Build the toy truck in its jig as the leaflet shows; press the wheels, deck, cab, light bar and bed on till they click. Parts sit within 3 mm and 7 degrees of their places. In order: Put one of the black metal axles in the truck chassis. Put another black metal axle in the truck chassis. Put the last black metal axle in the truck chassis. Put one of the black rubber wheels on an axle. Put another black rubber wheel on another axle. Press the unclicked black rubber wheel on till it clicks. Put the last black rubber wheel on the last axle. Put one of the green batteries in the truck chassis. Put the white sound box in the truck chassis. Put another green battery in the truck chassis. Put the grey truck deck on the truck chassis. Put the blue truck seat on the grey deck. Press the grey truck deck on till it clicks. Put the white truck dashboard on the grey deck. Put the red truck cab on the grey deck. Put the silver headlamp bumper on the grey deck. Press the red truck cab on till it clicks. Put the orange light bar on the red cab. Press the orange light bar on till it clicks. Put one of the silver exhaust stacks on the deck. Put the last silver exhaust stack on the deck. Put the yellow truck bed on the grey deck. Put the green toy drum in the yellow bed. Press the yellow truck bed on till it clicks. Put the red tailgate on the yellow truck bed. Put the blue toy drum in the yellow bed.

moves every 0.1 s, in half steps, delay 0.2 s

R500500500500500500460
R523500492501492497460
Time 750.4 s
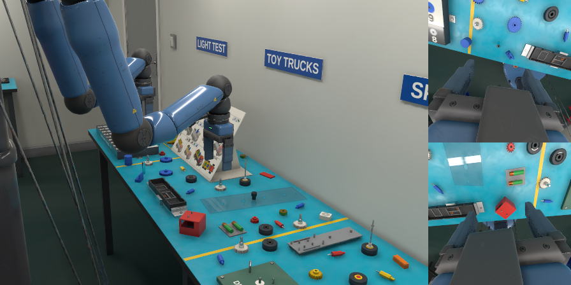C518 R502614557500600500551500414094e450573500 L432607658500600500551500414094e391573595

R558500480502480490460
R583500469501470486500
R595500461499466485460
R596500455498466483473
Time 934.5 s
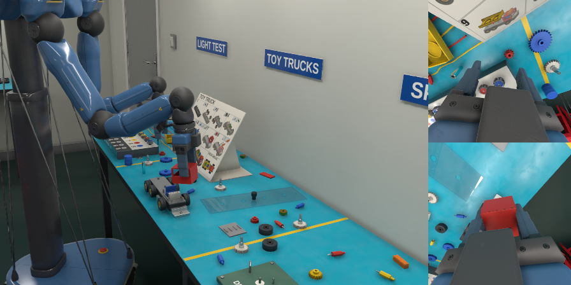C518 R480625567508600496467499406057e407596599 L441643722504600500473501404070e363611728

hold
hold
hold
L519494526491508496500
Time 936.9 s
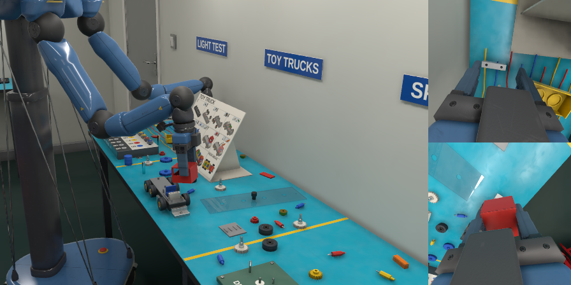C518 R480625567508600496467499406057e407596600 L496650762511595471407500462070e416595748

hold
L502502499
hold
hold
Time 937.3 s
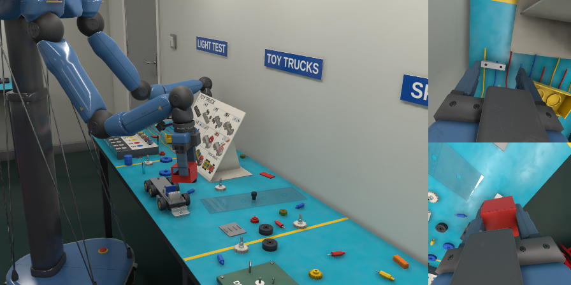C518 R479625567508600496467499406057e407596600 L496650762512595472407500462070e416595748

L500498500
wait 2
L509516504
L518532508
L513540507
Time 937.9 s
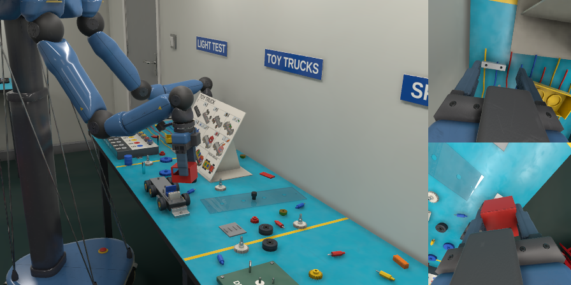C518 R479625567508600496467499406057e407596600 L496650762512595472407500462070e416595748

L504540503
L500532500
L500520500
L500512500
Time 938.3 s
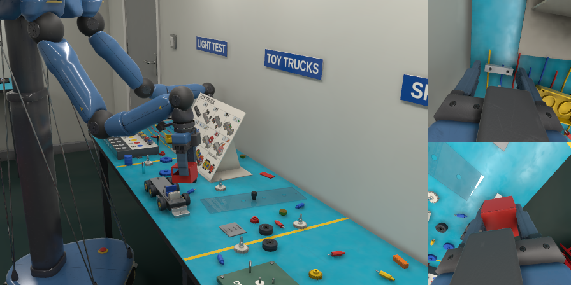C518 R480625567508600496467499406057e407596600 L499658763511595471407500462070e419593749

L500506500
L500502500
hold
L498500501500500500460
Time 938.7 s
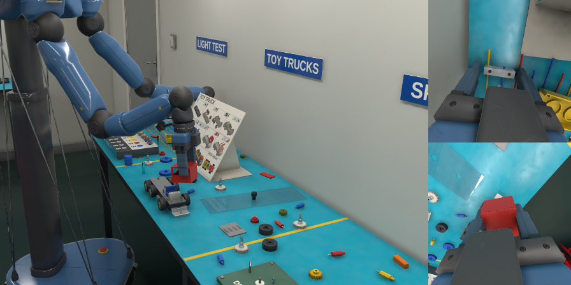C518 R479625567508600496467499406057e407596600 L499661763512595472407500462070e420592749

L500498500500500500460
L500498500500500500460
hold
hold
L500500500500500500460
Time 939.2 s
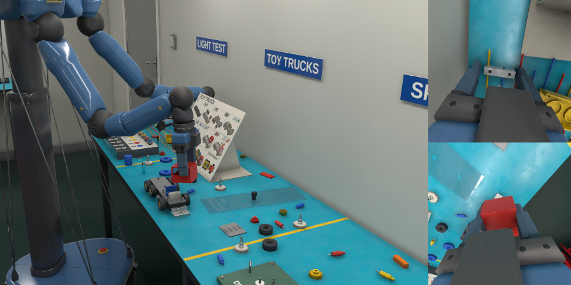C518 R479625567508600496467499406057e407596600 L499661763512595472407500462069e420592749

L500500500500500500490
L500500500500500500490
L500500500500500500490
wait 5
L498474501
L496450500500498500500
